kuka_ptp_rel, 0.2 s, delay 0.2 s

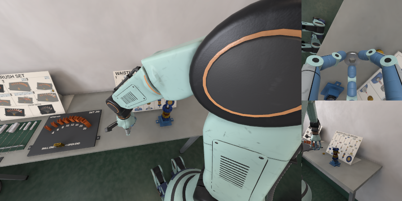R joints -32 8 121 -10 38 48, 330 214 98, 7 3 -100, 99 -15 6, 27, tips 0 -20 146, 19 11 146, -19 11 146. Torso joints 189. Base. Camera 50 183 634, 60 -23 -77, -35 -94 0

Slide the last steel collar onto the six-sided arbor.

PTP_REL {A1 3.57, A2 -6.93, A3 1.73, A4 1.07, A5 1.43, A6 -9.46}
GRIP(12.3)
